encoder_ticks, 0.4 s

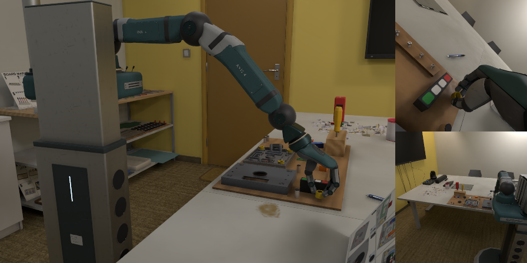R joints 93 80 60 4 0, 37 -713 40, 0 0 -100, -5 -100 0, 15, tips 16 30 124, 21 60 126, 4 59 126. Torso joints 737. Base. Camera -902 -705 416, 91 35 -22, 36 -93 -1
3107,2956,2727,2088,2046,15,16,30,124,21,60,126,4,59,126,737,0,0,2048

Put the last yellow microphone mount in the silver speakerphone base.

3082,2820,2951,1998,2050,0,16,38,123,21,55,124,4,55,124,737,0,0,2048
